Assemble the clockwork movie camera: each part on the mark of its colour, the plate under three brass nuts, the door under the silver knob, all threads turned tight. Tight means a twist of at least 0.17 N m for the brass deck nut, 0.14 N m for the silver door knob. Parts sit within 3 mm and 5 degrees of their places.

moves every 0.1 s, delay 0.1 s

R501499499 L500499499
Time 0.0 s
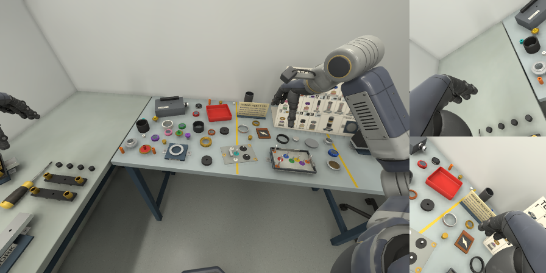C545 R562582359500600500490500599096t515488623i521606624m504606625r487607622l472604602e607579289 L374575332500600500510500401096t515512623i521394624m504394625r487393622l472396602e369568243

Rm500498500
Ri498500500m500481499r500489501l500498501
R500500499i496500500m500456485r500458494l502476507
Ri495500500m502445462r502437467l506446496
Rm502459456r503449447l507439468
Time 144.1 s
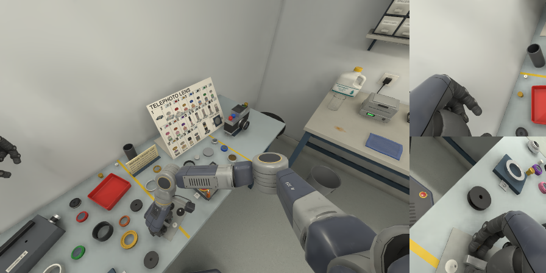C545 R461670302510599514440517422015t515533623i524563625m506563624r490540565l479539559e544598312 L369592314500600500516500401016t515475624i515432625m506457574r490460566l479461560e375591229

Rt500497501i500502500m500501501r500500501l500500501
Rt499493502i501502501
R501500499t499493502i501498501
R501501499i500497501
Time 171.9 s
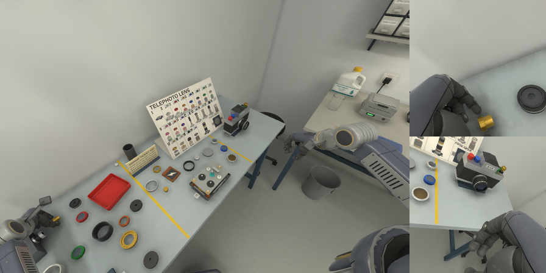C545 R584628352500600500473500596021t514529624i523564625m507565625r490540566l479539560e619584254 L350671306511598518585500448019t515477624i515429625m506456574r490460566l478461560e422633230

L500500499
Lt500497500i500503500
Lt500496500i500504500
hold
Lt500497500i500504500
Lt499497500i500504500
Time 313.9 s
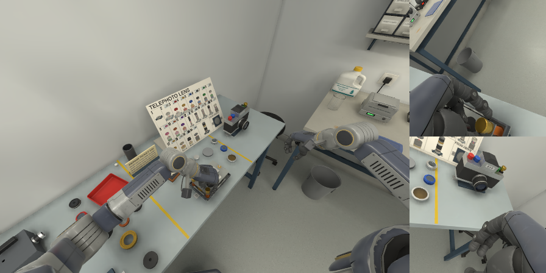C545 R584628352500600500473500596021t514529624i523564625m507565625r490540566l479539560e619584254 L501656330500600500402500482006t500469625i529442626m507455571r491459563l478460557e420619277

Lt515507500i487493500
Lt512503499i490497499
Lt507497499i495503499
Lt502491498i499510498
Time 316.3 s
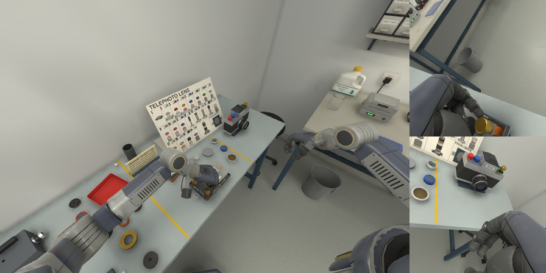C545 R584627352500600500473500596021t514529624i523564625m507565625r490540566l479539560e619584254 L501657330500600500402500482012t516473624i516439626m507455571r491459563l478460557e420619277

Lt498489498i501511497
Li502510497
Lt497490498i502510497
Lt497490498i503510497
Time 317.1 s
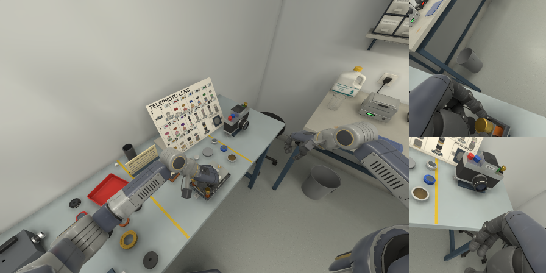C545 R584627352500600500473500596021t514529624i523564625m507565625r490540566l479539560e619584254 L501657330500600500402500482006t508470624i523442626m507455571r491459563l478460557e420619277

Lt499487498i500512497
Lt496497500i502503500
Lt496499500i504500500
Lt496501500i505498499
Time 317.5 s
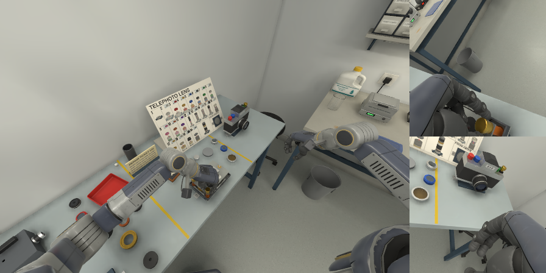C545 R584628352500600500473500596021t514529624i523564625m507565625r490540566l479539560e619584254 L501656330500600500402500482003t502467625i527445627m507455571r491459563l478460557e420619277

Lt498503500i502497499
Lt504506500i496494500
Lt511508500i489493500
Lt515506500i487494500
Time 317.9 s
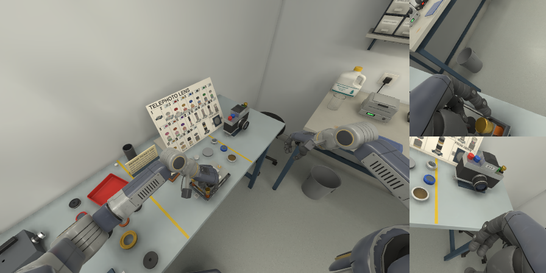C545 R584627352500600500473500596021t514529624i523564625m507565625r490540566l479539560e619584254 L501657330500600500402500482010t505472625i525439626m507455571r491459563l478460557e420619277

Lt511502500i491498500
Lt506496499i496505499
Lt502490498i500510498
Lt500488498i501512498
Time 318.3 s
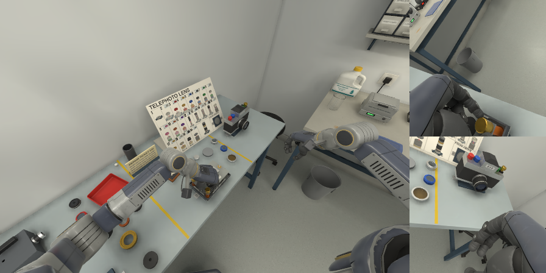C545 R584627352500600500473500596021t514529624i523564625m507565625r490540566l479539560e619584254 L501657330500600500402500482011t516473624i516439625m507455571r491459563l478460557e420619277

Lt498490498
Li502510497
Lt497490498i503510497
Lt496489498i504511497
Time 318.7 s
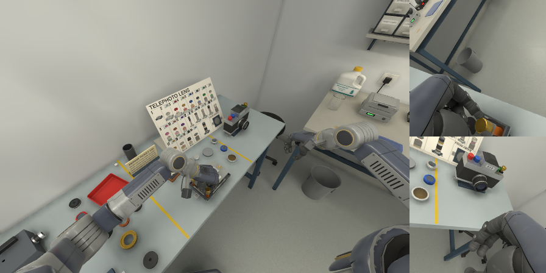C545 R584627352500600500473500596021t514529624i523564625m507565625r490540566l479539560e619584254 L501657330500600500402500482009t514472624i516441626m507455571r491459563l478460557e420619277

Lt496488498i505511497
Lt496487498
Lt498487498i503512497
Lt499487498i501512497
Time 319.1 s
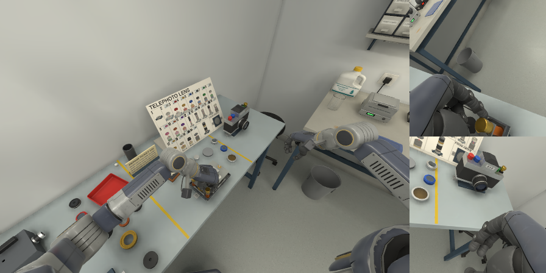C545 R584627352500600500473500596021t514529624i523564625m507565625r490540566l479539560e619584254 L501656330500600500402500482005t507469625i523443626m507455571r491459563l478460557e420619277

Lt501487498
Lt496498500i503501500
Lt494500500i504498500
Lt496502499i504497499
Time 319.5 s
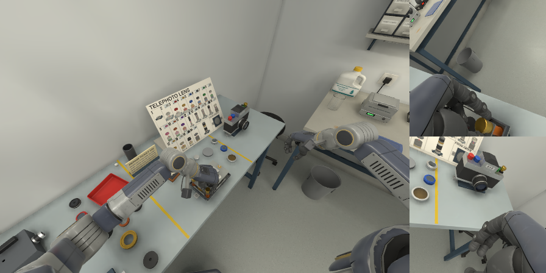C545 R584627352500600500473500596021t514529624i523564625m507565625r490540566l479539560e619584254 L501657330500600500402500482003t502468625i528445626m507455571r491459563l478460557e420619277

Lt501505499i498494499
Lt509507500i492492500
Lt514507500i487493500
Lt513504500i489497500
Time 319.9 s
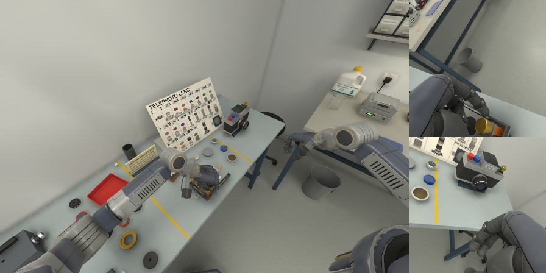C545 R584628352500600500473500596021t514529624i523564625m507565625r490540566l479539560e619583254 L501657330500600500402500482011t506473624i524438626m507455571r491459563l478460557e420619277

Lt508499499i494503499
Lt503492499i499508499
Lt501488498i501512498
Lt498490498i501511498
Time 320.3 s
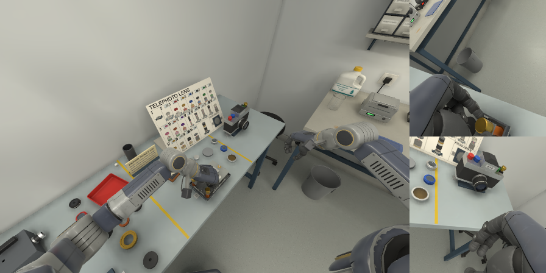C545 R584627352500600500473500596021t514529624i523564625m507565625r490540566l479539560e619583254 L501657330500600500402500482009t516472624i516440626m507455571r491459563l478460557e420619277

Lt498490498
L499500499t497490498i502510497
Lt497489498i504510497
Lt496488498i505511497
Lt496487498i505511497
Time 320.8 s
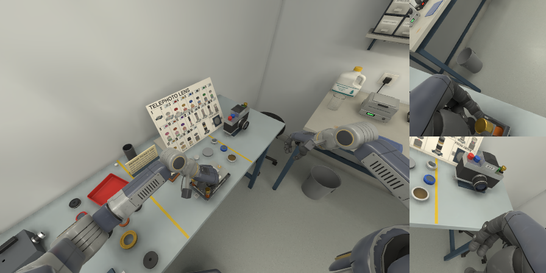C545 R584627352500600500473500596021t514529624i523564625m507565625r490540566l479539560e619584254 L501656330500600500402500482009t514472624i517441626m507455571r491459563l478460557e420619277

Lt497487498i503512497
Lt498487498i501512497
Lt500487498i500512497
Lt496497500i502502500
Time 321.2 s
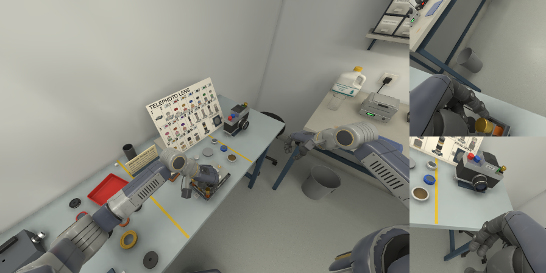C545 R584627352500600500473500596021t514529624i523564625m507565625r490540566l479539560e619584254 L501656330500600500402500482004t505468625i525444626m507455571r491459563l478460557e420619277

Lt495499500i504499500
Lt495501500i504498500
Lt499504499i501496499
Lt506507500i495493500
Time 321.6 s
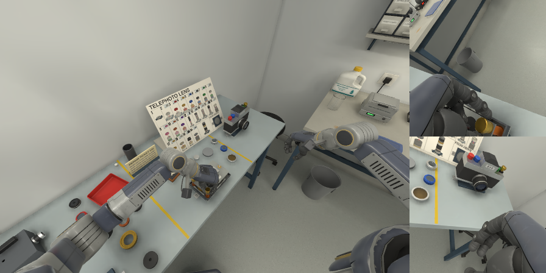C545 R584628352500600500473500596021t514529624i523564625m507565625r490540566l479539560e619584254 L501657330500600500402500482003t499468625i529444626m507455571r491459563l478460557e420619277

Lt513508500i489492500
Lt514506500i487494500
Lt510501499i491500499
Lt505494499i497507499
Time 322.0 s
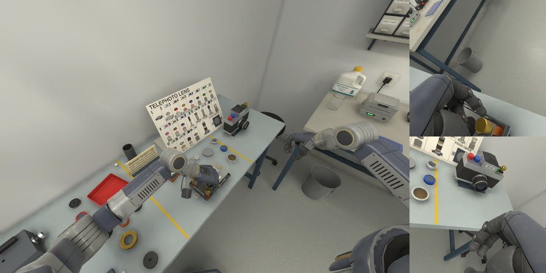C545 R584627352500600500473500596021t514529624i523564625m507565625r490540566l479539560e619584254 L501657330500600500402500482015t513475625i517436626m507455571r491459563l478460557e420619277

Lt502489498i501512498
Lt501488498i502512498
Lt498490498
Li502510497
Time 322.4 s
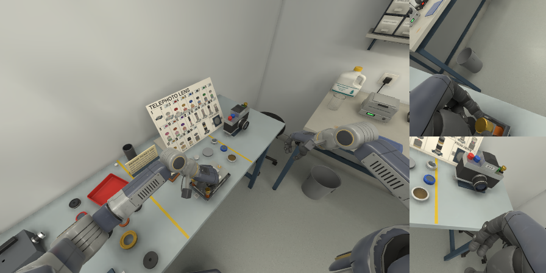C545 R584627352500600500473500596021t514529624i523564625m507565625r490540566l479539560e619583254 L501657330500600500402500482009t516471624i516440626m507455571r491459563l478460557e420619277

Lt497490498i503510497
Lt496489498
Lt496488498i504511497
Lt497487498i504512497
